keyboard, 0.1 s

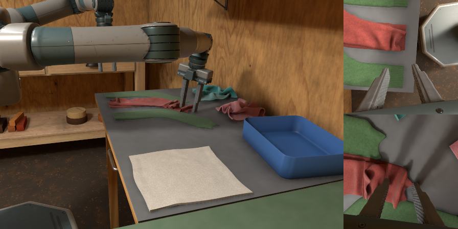R 80 385 1116, -12 99 8, 83 15 -55, 48. L -262 264 1225, 4 100 -8, -86 -1 -51, 48. Base. Camera 1203, 1 35 94, 100 -3 0

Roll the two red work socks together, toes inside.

R> f1 l1 x7
